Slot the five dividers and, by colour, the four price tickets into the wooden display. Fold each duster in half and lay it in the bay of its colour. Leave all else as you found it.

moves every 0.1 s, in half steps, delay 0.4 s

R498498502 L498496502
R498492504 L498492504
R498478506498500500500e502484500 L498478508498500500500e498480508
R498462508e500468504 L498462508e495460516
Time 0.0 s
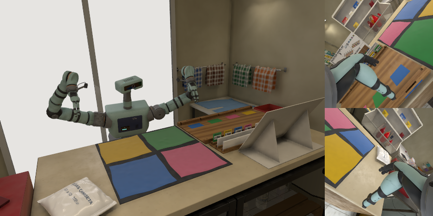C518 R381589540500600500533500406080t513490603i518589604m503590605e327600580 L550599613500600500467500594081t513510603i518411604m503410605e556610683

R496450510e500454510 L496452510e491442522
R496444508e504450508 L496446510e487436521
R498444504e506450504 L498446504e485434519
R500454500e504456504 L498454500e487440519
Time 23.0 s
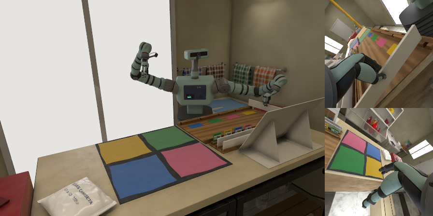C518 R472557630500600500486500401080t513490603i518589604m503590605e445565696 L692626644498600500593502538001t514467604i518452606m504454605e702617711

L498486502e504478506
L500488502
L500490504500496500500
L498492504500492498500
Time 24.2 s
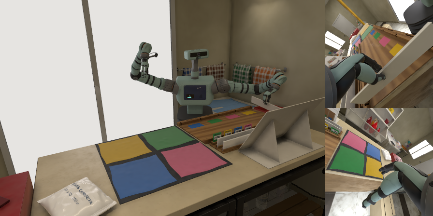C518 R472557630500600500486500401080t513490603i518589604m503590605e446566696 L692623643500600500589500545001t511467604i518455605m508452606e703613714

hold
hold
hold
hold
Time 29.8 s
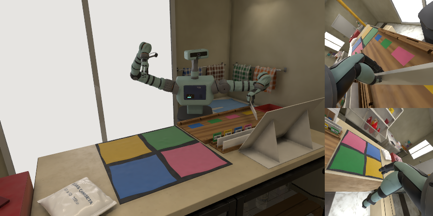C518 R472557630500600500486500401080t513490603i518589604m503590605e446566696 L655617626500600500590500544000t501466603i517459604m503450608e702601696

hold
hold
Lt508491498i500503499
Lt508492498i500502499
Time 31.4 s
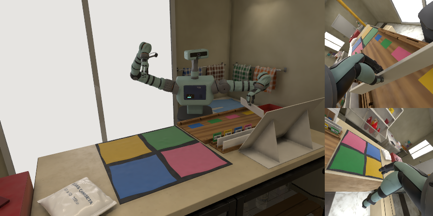C518 R472557630500600500486500401080t513490603i518589604m503590605e446566696 L655617626500600500590500544003t505469604i518456605m504451607e702601696

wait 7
L500496502498496500500
L498496504498492502500
L498496504498490504500
L500498504498490504500
L500498504498488504500
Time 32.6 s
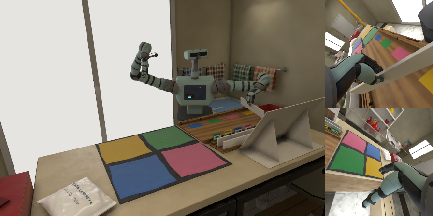C518 R472557630500600500486500401080t513490603i518589604m503590605e446566696 L655617626500600500590500544003t505469604i518456605m504451607e702601696

L498498504496486504500
L498500504496486504500
L500502506496488504500
L498502506496488504500
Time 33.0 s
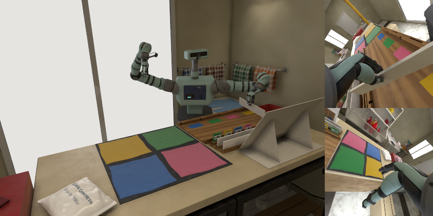C518 R472557630500600500486500401080t513490603i518589604m503590605e446566696 L655617626498600498587503550003t505469604i518456605m504451607e703603697

L498502504498486504500
L498504504498488504500
L498506504498490504500
L500506504498492502500
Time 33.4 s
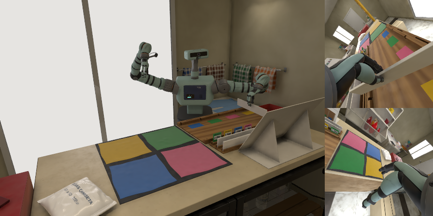C518 R472557630500600500486500401080t513490603i518589604m503590605e446566696 L655618626495600495581507558003t505469604i518456605m504451607e703607700

L500506504498494502500
L498506502498496502500
L500506502
L500506504
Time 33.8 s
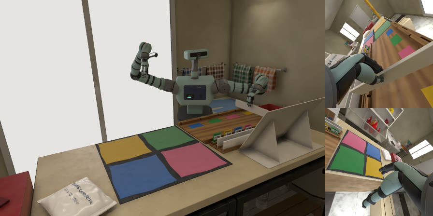C518 R472557630500600500486500401080t513490603i518589604m503590605e446566696 L654620627493599493575510565003t505469604i518456605m504451607e703611703

L498508504
L498508502
L500506502
L500504502500498500500
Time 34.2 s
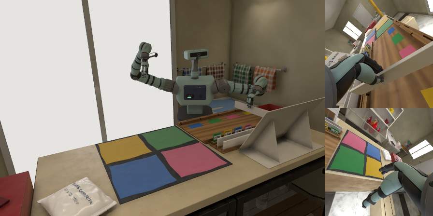C518 R472557630500600500486500401080t513490603i518589604m503590605e446566696 L654622627492599491572512568003t505469604i518456605m504451607e703614704

L500504502
L500502502
hold
hold
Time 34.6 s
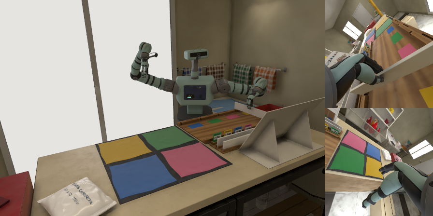C518 R472557630500600500486500401080t513490603i518589604m503590605e446566696 L654624627492599491573512568003t505469604i518456605m504451607e702615705

hold
L500498504
L500500504500502500500
L500500502
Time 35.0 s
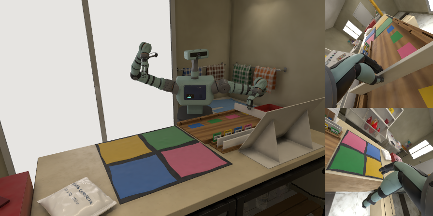C518 R472557630500600500486500401080t513490603i518589604m503590605e446566696 L654625626492599491572512568003t505469604i518456605m504451607e702616705

L500500502
L500500502
L500500504
hold
L500498502500502500500
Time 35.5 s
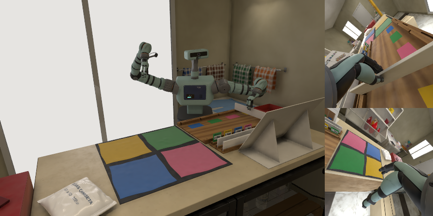C518 R472557630500600500486500401080t513490603i518589604m503590605e446566696 L654626627492599491573512568003t505469604i518456605m504451607e702616705

hold
hold
hold
L498496504498498500500
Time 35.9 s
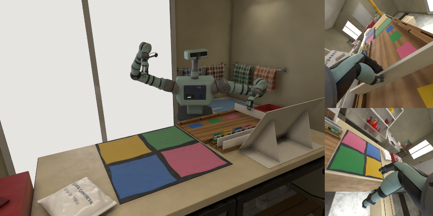C518 R472557630500600500486500401080t513490603i518589604m503590605e446566696 L655626627492599491573512568003t505469604i518456605m504451607e702617705

hold
hold
L500498502
hold
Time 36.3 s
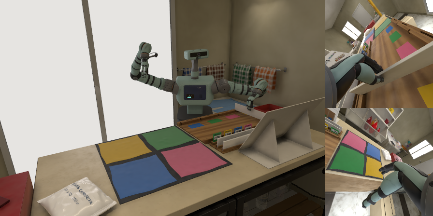C518 R472557630500600500486500401080t513490603i518589604m503590605e446566696 L655627627491599492573512567003t505469604i518456605m504451607e702617705

L498500502
hold
L500500502
hold
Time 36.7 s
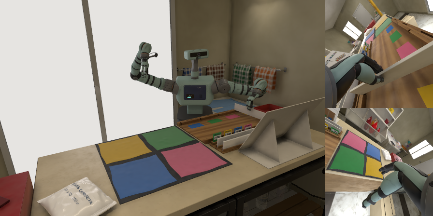C518 R472557630500600500486500401080t513490603i518589604m503590605e446566696 L654627627492599491573512568003t505469604i518456605m504451607e702617705

hold
hold
L500498504
L500500504
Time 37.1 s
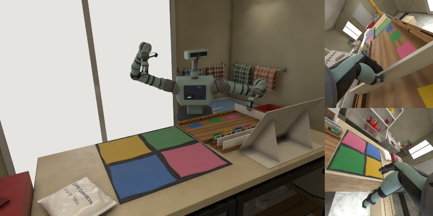C518 R472557630500600500486500401080t513490603i518589604m503590605e446566696 L654627627492599491573512568003t505469604i518456605m504451607e702617705

L498504502
L498506502
L500506502
L500506502
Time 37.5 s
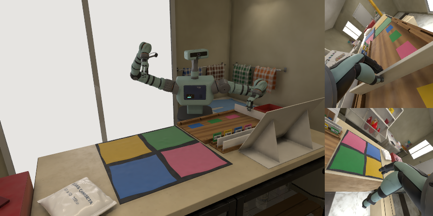C518 R472557630500600500486500401080t513490603i518589604m503590605e446566696 L655628627491599491573512568003t505469604i518456605m504451607e702618706

L500506504
L500506504
L498504502
L498502502
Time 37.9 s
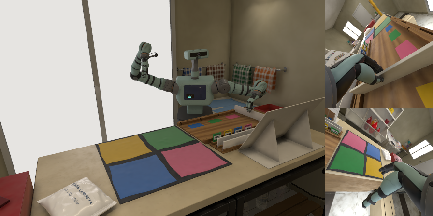C518 R472557630500600500486500401080t513490603i518589604m503590605e446566696 L654630627492599491573512568003t505469604i518456605m504451607e702619706

L500500502
hold
hold
L500500502
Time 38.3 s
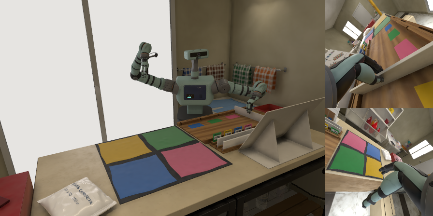C518 R472557630500600500486500401080t513490603i518589604m503590605e446566696 L654632627491599491573512568003t505469604i518456605m504451607e701620706

hold
L500502502
hold
L500502502
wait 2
L500500502
L500498502
L500496502
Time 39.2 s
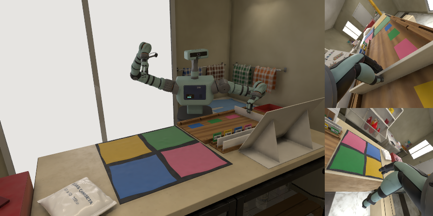C518 R472557630500600500486500401080t513490603i518589604m503590605e446566696 L654632627492599491573512568003t505469604i518456605m504451607e701620706

L500494502
L500492502
L500492504
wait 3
Lt505490498i499506498
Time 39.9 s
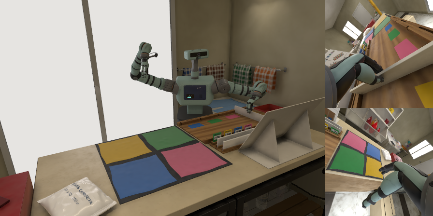C518 R472557630500600500486500401080t513490603i518589604m503590605e446566696 L654631627492599491573512568003t505469604i518456605m504451607e701620706

L500498502t503483494i498511495m500504498
L500500502t504476490i498515492m500507497
Lt504477490i499516492
L500498502
Lt504478490
Lt504478491i499516492
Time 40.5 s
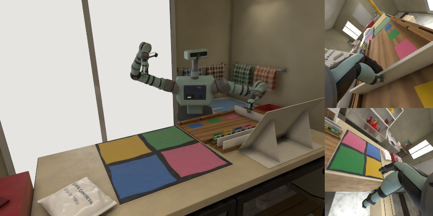C518 R472557630500600500486500401080t513490603i518589604m503590605e446566696 L654631627492599491573512568002t505468604i518456605m504451607e701620706

hold
hold
Lt503478491i498515492m501506498
hold
L498500502
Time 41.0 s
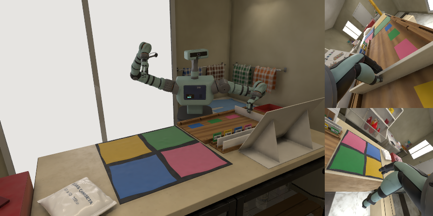C518 R472557631500600500486500401080t513490603i518589604m503590605e446566696 L654632627491599491572512568001t503467603i518457605m503451607e701620707

L500502502
L500502502
L500506502i499516491m500505498
L500508500
L502510500
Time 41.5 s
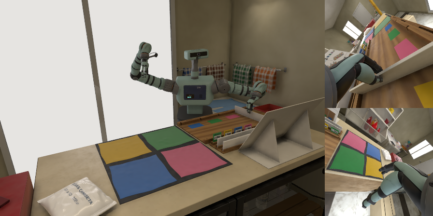C518 R472557631500600500486500401080t513490603i518589604m503590605e446566696 L654632627492599491572512568001t502467603i517457604m504452607e701620707

L502512500
L500512500
L502512500
L502512500
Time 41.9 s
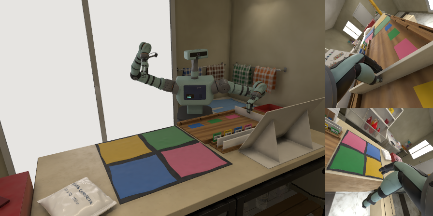C518 R472557631500600500486500401080t513490603i518589604m503590605e446566696 L654632627492599490572513568000t502467603i518457604m504452607e701621707

hold
hold
L502508500
L502506500
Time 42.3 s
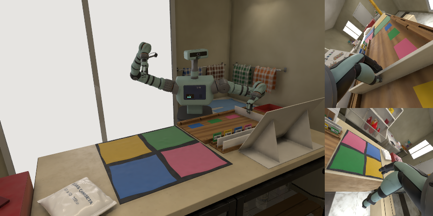C518 R472557631501600500486500401080t513490603i518589604m503590605e446566696 L654633627492599490572513568000t501467603i518457604m504452607e701621707

L502502500
L502498500
L502494500
R502496502 L500490500
L500490502
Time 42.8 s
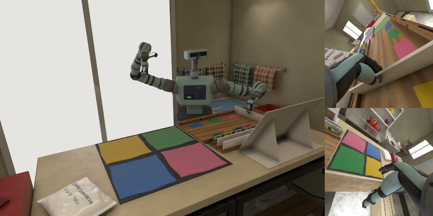C518 R472557631500600500486500401080t513490603i518589604m503590605e446566696 L654633627492599490572513568000t501467603i518457604m504452607e701621707

L500492502
L500494502
hold
L500496502
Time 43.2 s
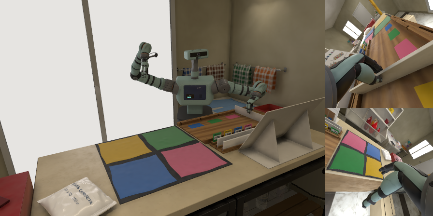C518 R472557630500600500486500401080t513490603i518589604m503590605e446566696 L654631627492599491572512568000t501467603i518457604m504452607e701620706

hold
Lt505481493i498512495m500504499
L500496502t506485495i499509496
L500496502498502500500t506487496i500508496m499503498
L500496502496500498500t507489497i501508497m499503498
L500496502496500498500t507491498i500506498
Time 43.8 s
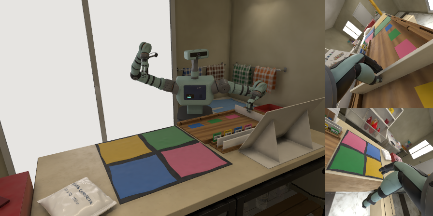C518 R472557630500600500486500401080t513490603i518589604m503590605e446565696 L654631627492599491572512568000t501467603i518457604m504452607e702619706

Li500505498
L500496502498502500500t507492498i500505498
Li499504498
Lt506492498
